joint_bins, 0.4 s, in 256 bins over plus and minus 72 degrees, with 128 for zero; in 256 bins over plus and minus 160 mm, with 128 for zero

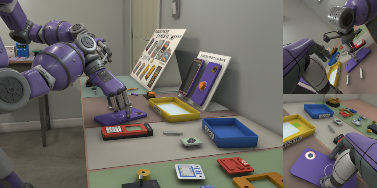R joints 30 13 -43 112 -25 -110 107, 416 -110 25, 26 10 -96, 37 -93 0, 33, tips 15 13 124, 15 78 125, 6 44 73, -10 41 65. L joints 24 57 -25 120 103 -37 -69, 395 108 137, 33 -45 -83, -16 84 -52, 83, tips 15 2 124, 24 -95 125, 6 -95 125, -10 -40 66. Torso joints 483. Base. Camera 262 -834 268, 28 93 -25, 96 -28 1

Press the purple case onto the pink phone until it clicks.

127 128 128 126 128 130 129 47 128 132 127 129 123 127 128 128 126 128 128 127 128 128 128 128 128 128 128 219 128 128 128 128 128 128 128 128 128 128 128 128 128 128 128 128
